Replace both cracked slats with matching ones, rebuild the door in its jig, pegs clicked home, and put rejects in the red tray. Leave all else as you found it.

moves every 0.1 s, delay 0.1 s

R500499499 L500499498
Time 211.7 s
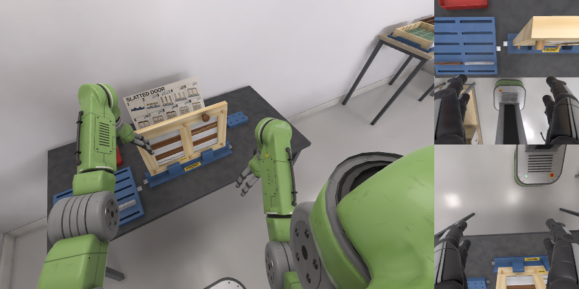C550 R539661341500600500410500456126t518426647i518574647m482574647r482426647e540622268 L422646358500600500590500544126t518574647i518426647m482426647r482574647e438599284 E474550

E510501
E533503
E558505
E569505
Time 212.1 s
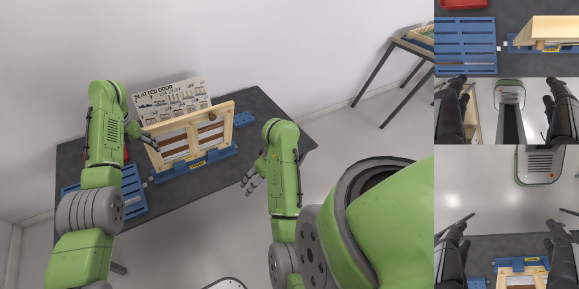C551 R546661339500600500407500462126t518426647i518574647m482574647r482426647e543621265 L432646363500600500593500538126t518574647i518426647m482426647r482574647e442598288 E478551

E557504
hold
hold
hold
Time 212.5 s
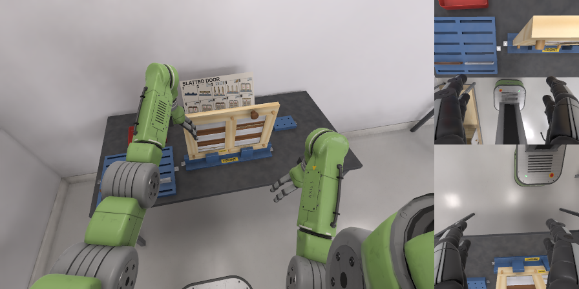C552 R569661326500600500401500484126t518426647i518574647m482574647r482426647e549621255 L463646376500600500599500516126t518574647i518426647m482426647r482574647e456598300 E491552

hold
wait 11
L499498499t500499500i500501500m500501500r500499500
R498499501500497498500t500506500i500494500m500494500r500506500 L499490499t500494500i500506500m500506500r500494500
R497498503499494495500t500512500i500489500m500489500r500511500 L500479499t500488500i500512500m500512500r500488500
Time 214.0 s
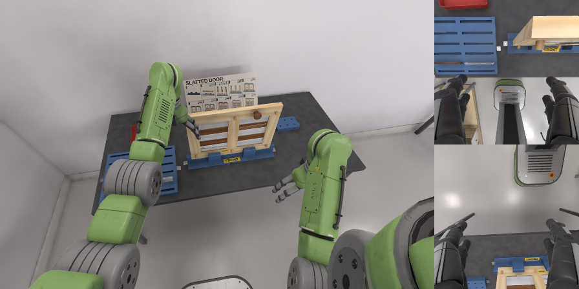C552 R570661326500600500401500485126t518426647i518573647m482573647r482426647e550621255 L464645376500600500599500515126t518573647i518427647m482427647r482573647e457598301 E491552

R496498505499491493500t500511500i500489500m500489500r500511500 L500466499t500489500i500512500m500512500r500488500
R496498507499489492500t500509499i500490499m500490499r500511499 L501456499500499500500t500491500i500511500m500511500r500489500
R496497508499488491500t500506500i500489500m500489500r500511500 L507452499500495500500t500494500i500511500m500511500r500489500
R495496509498486489500t500505500i500489500m500489500r500511500 L515455499500491500500t500495500i500511500m500511500r500489500
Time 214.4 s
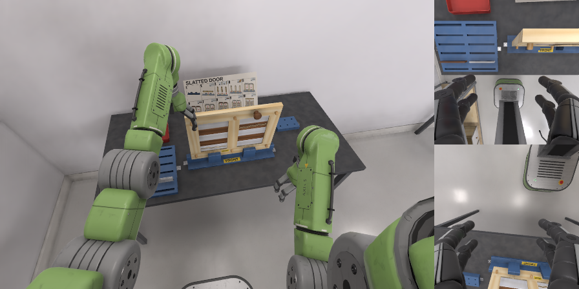C552 R569660329511599499405510471103t518440647i518559647m482559647r482441647e549620256 L465630376500600500599500517102t518560647i518441647m482441647r482559647e457590302 E491552

R494496509498485489500t500506500i500488500m500488500r500512500e499499505 L523466501500486500500t500495500i500511500m500511500r500489500e512470507
R494496508498485489500t500507500i500489498m500489498r500511498 L528479502500483500500t500493500i500511500m500511500r500489500
R495496507498486489500t500508500i500489494m500489494r500511494 L531487501499481500500t500492500i500511500m500511500r500489500
R495496507498486488500t500508500i500488488m500488488r500512487 L531488501500481500500t500491500i500512500m500512500r500488500
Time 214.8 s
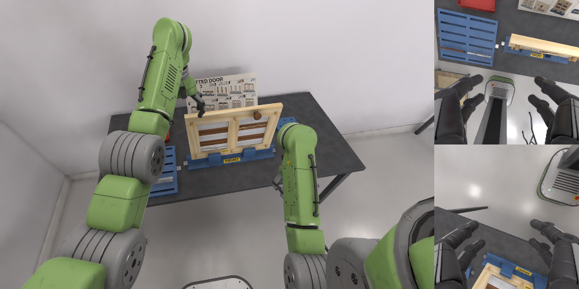C552 R567659333527596499416523451081t518448647i518545646m482545646r482455646e548620258 L475619377500600500593500537081t518552647i518455647m482455647r482545647e462579304 E491552

R494496506498486488500t500508498i500487486m500487486r500512486 L530487501501481500500t500491500i500512500m500512500r500488500
R494496505498485489500t500509494i500489490m500489490r500511490e498501501 L530488501501481499500t500491500i500512500m500512500r500488500e516488506
R494496504498485489500t500509491i500490495m500490495r500511496 L530488501500481499500t500492500i500505500m500505500r500495500
R495496503498486488500t500510487i500491498m500491498r500510498 L530488501500481499500t500490500i500505500m500505500r500495500
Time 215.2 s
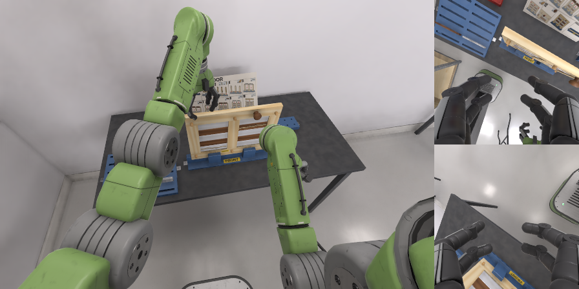C552 R566658336543590504434534434054t518459643i518530632m482530632r482470631e547620258 L489614379500600500579500562057t518541647i518468647m482468647r482532647e469575307 E491552

R495496502498486488500t500511489i500494499m500494499r500506499e498502499 L530488501501481500500t500488500e517486507
R495496502498486488500t500509493i500495499m500495499r500505499e499503494 L530488501501482500500t500492499i500514497m500514497r500486497
R495496501499486488500t500508497i500497500m500497500r500503500e499502492 L528488501501483500500t500498500i500502500m500502500r500498500
R495496499499486488500t500507499 L524490500501484499500t500495499i500504499m500504499r500496499
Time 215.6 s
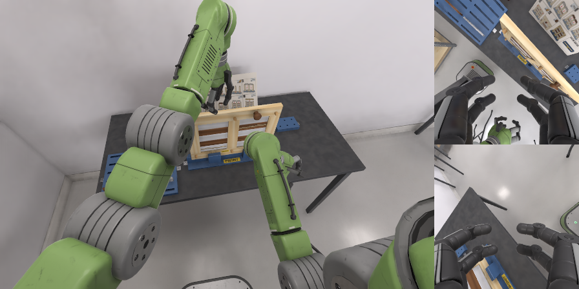C552 R564656337556582512456542421034t518472631i518522630m482522630r482478630e546621257 L502609380499600500559501581037t518529647i518476646m482476646r482524646e476569309 E491552

R495494497498486487500t500506500 L519492499501488499500t500498500i500495501m500495501r500505501
R495494496498486487500t500504500i500499500m500499500 L511495499500492499500
R494494496498486487500t500500499i500497499m500497499r500503499 L505496499t500501500
R494494495498487487500t500503498i500492497m500492497r500507497
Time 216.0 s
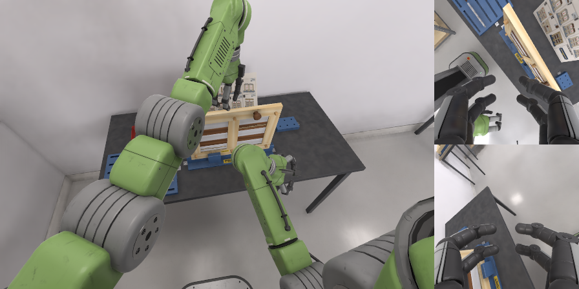C552 R563654337567571523481546413026t518479630i518520631m482520631r482480630e547621252 L509607381500600500545500589038t518527646i518473646m482473646r482527646e481565311 E491552

R493493496499487487500t500501500i500499500m500499500r500501500
R493492496499486488500i500502501m500502501r500498501
R492492496498486488500r500496502
R491491497498486487500t500500501
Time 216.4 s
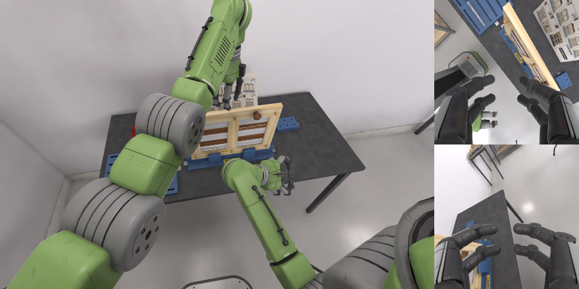C552 R560651336573558535508545411023t518480630i518518630m482518630r482482630e549622246 L509607381500600500545500589039t518528646i518473647m482473647r482527647e481564311 E491552

R490491498499486487500
R489491498499486488500e508505491
R488490498499486488500
R489489498499486487500
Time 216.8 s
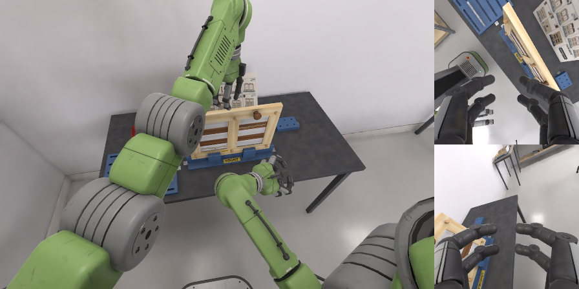C552 R556646336574546549533539414024t518480631i518520630m482520630r482481631e553621242 L509606381500600500546500589039t518528646i518473647m482473647r482527647e481563311 E491552

R488488499499486487500
R487489499499486488500
R487489499500486488500
R487488500500486488500
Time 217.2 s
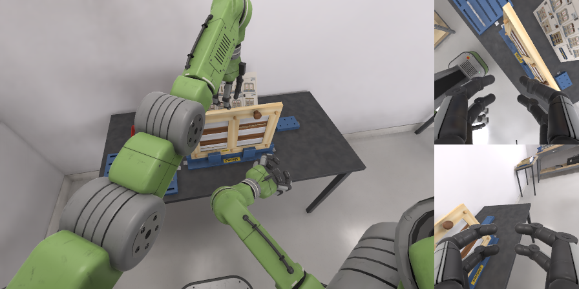C552 R551641337569534564557529423024t518480631i518520630m482520630r482480631e557621238 L509605381500600500546500589039t518528646i518473647m482473647r482527647e481563311 E491552

R487487500499486487500
R486487500499486487500
R486488500499486488500
R486488500499486489500
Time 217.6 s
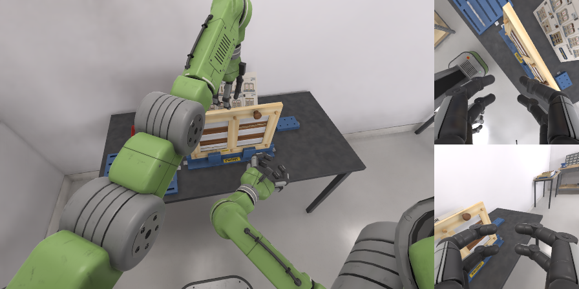C552 R545635338560523577575516436024t518480631i518520630m482520630r482480631e562619235 L509605381500600500546500589039t518528646i518473647m482473647r482527647e481563311 E491552

R488489500500487490500
R489490500500489491500
R491492500500492493500
R492493500500493494500
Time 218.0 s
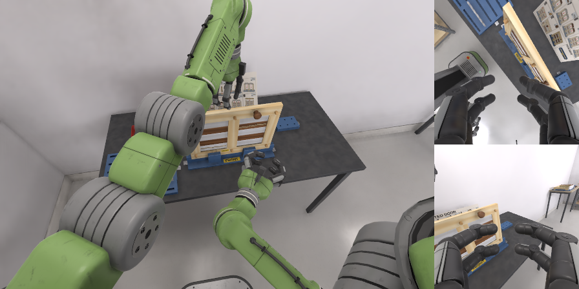C552 R540631338548516586587504450024t518480631i518520630m482520630r482480631e566619233 L509605381500600500546500589039t518528646i518473647m482473647r482527647e481563311 E491552

hold
hold
R499499499
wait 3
R499499498 L498499497
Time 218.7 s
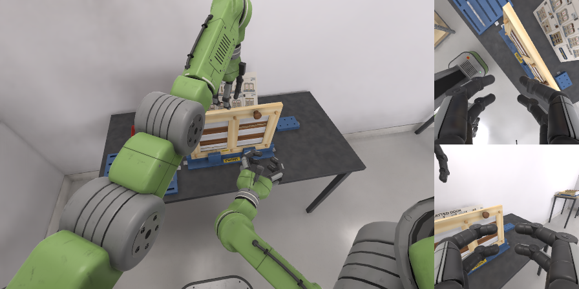C552 R539630339545514588589500455024t518480631i518520630m482520630r482480631e568619232 L509605381500600500546500589039t518528646i518473647m482473647r482527647e481563311 E491552

R499498497
L498499497
hold
hold
hold
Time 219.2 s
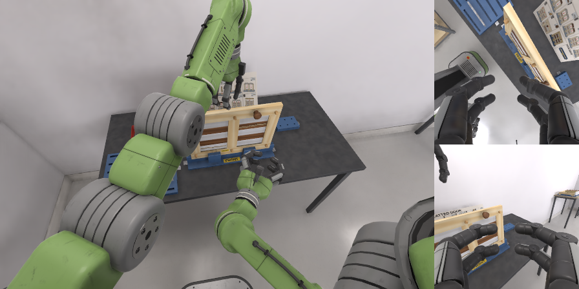C552 R539629338545514588589500455024t518480631i518520630m482520630r482480631e568619232 L509605380500600500546500589039t518528646i518473647m482473647r482527647e481564311 E491552

B500499501
B500495504
B500489509
B500482514
B501475518
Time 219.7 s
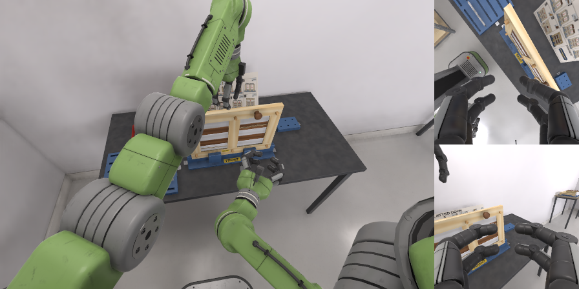C552 R539629339545514588589500455024t518480631i518520630m482520630r482480631e569619232 L509605380501600500546500589039t518528646i518473647m482473647r482527647e482563311 E491552

B501469523
B501464527
R501500500 B501459531
B502454535
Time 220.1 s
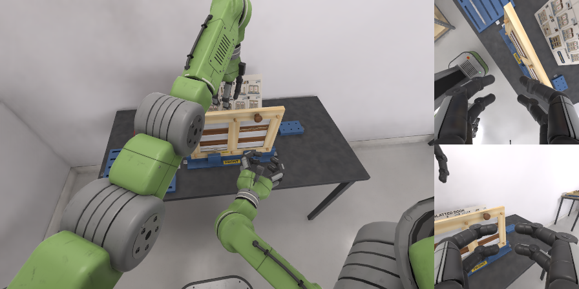C552 R539629339545514588589500454024t518480631i518520630m482520630r482480631e568619232 L509605380501600500546500589039t518528646i518473647m482473647r482527647e481563311 E491552

B503450538
B503446541
B503443543
B503440545
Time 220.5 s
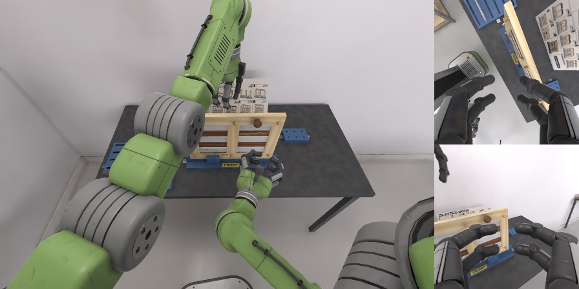C552 R539629339545514588589500454024t518480631i518520630m482520630r482480631e568620232 L509605381501600500546500589039t518528646i518473647m482473647r482527647e481563312 E491552

B503439546
B503438547
B503438547
B503438547
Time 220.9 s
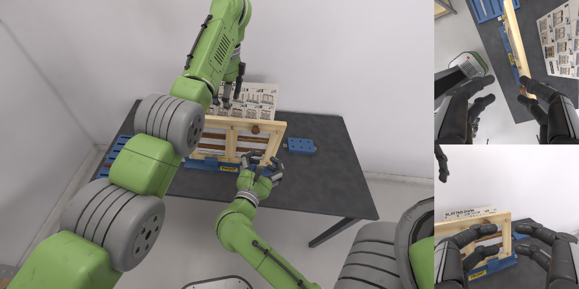C552 R539629339545514588589501455024t518480631i518520630m482520630r482480631e568620232 L509605380500600500546500589039t518528646i518473647m482473647r482527647e481563311 E491552

B503439546
B503441545
B503444543
B503447541
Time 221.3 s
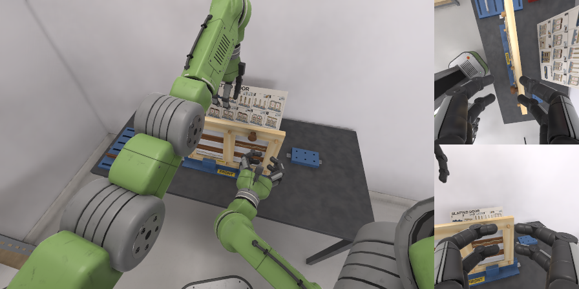C552 R538629339545514588589501455024t518480631i518520630m482520630r482480631e567620232 L509605381500600500546500589039t518528646i518473647m482473647r482527647e480564311 E491552

B502451538
B502455534
B501460530
B501464527
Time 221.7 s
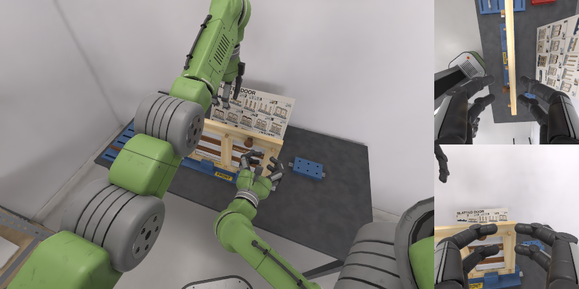C552 R538629339545514588589501455024t518480631i518520630m482520630r482480631e567620232 L508605380500600500545500589039t518528646i518473647m482473647r482527647e480564311 E491552

B501470523
B501476518
B500483513
B500489508
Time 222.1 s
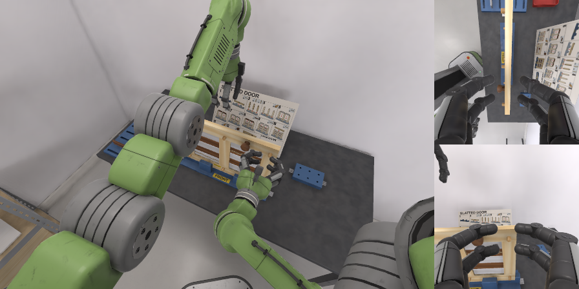C552 R538629339545514588589501455024t518480631i518520630m482520630r482480631e567620232 L508605380500600500545500589039t518528646i518473647m482473647r482527647e480564311 E491552

hold
hold
hold
R499501499 L499501497
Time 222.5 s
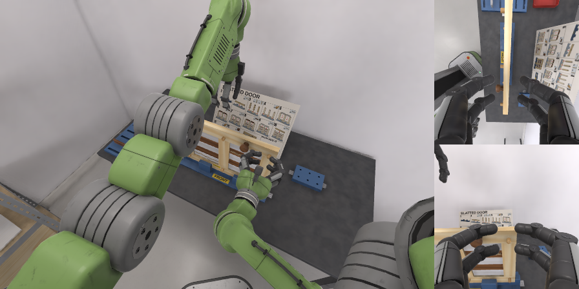C552 R538629338545514588589500455024t518480631i518520630m482520630r482480631e567620232 L508605380500600500545500589039t518528646i518473647m482473647r482527647e480564311 E491552

R501507499e499508499 L500506498e501507500
R501515499e500516500 L501514498e500515501
R500522499e499521500 L500522499e500521501
R499525499e499522500 L499525499e500524500
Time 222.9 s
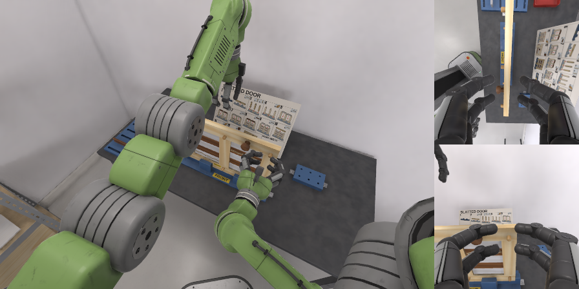C552 R539630339545514588589500454024t518480631i518520630m482520630r482480631e568620232 L509606380500600500546500589039t518528646i518473647m482473647r482527647e481564311 E491552

R498524499e500523500 L498524498e499524500
R498522498e500523500 L498522498e500523500
R499521498e500523500 L498521498e500522501
R500522498e499523500 L499522498e500523500
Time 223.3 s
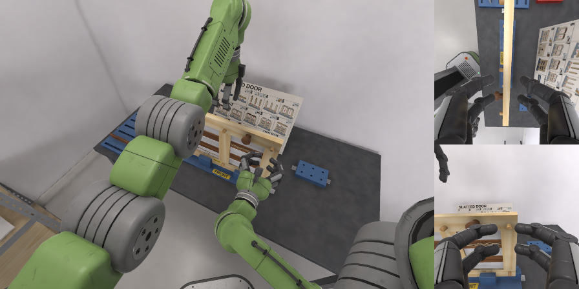C552 R539631339545514588589500455024t518480631i518520630m482520630r482480631e568620232 L509607380500600500546500589039t518528646i518473647m482473647r482527647e481565311 E491552

R500523499e499523500 L499523498e500523500
R499521499e499523500 L499521498e500522500
R499516499e499522500 L499516498e500518500
R499509499e499515500 L499509498e500511501
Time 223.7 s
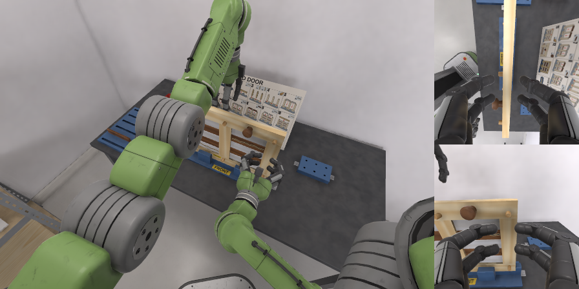C552 R539631339545514588589500455024t518480631i518520630m482520630r482480631e568620232 L509607380500600500546500589039t518528646i518473647m482473647r482527647e481565311 E491552

hold
hold
hold
hold
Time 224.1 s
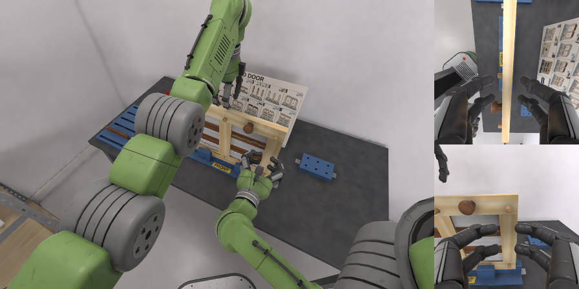C552 R539629339545514588589500455024t518480631i518520630m482520630r482480631e568620232 L509605380500600500545500589039t518528646i518473647m482473647r482527647e481564311 E491552

hold
R502500504e496505499 L500507498
R506500511 L502515498
R510500517 L502520498500500501500
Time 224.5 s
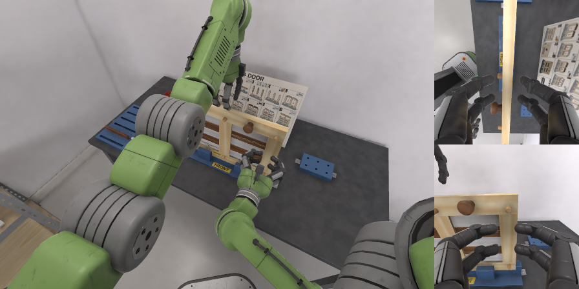C552 R540629340545514588589500454024t518480631i518520630m482520630r482480631e567619232 L509607380500600500546500589039t518528646i518473647m482473647r482527647e481564311 E491552

R513499520 L502519499
R513500522 L501520499
R513501521 L499517498
R510500517 L498509498
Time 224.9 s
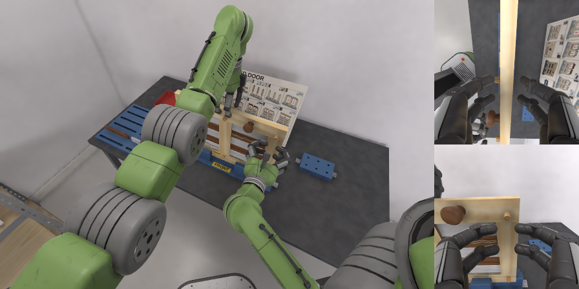C552 R545629349545514588589500454024t518480631i518520630m482520630r482480631e562621231 L510615380499600500546500589039t518528646i518473647m482473647r482527647e482570311 E491552

R507500512
R503499506
hold
hold
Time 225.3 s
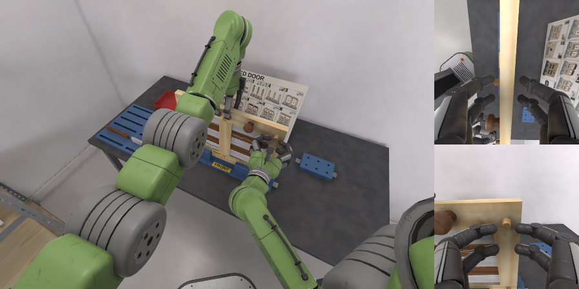C552 R548629354545514588589500454024t518480631i518520630m482520630r482480631e558622232 L510617380499600500546500589039t518528646i518473647m482473647r482527647e482572311 E491552

Lt500498500i500503500m500503500r500497500
Lt500496500i500505500m500505500r500495500
L499499499t500496500
Lt500496500i500505500m500505500r500495500
Lt500496500i500505500m500505500r500495500
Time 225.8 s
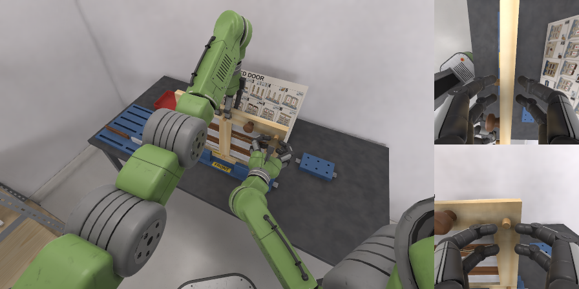C552 R548629354545514588589500455024t518480631i518520630m482520630r482480631e558622232 L510617380499600500546500589032t518525646i518476647m482476647r482524647e482572311 E491552

Lt500496500i500505500m500505500r500495500
Lt500496500i500505500m500505500r500495500
Lt500496500i500505500m500505500r500495500
Lt500496500i500505500m500505500r500495500
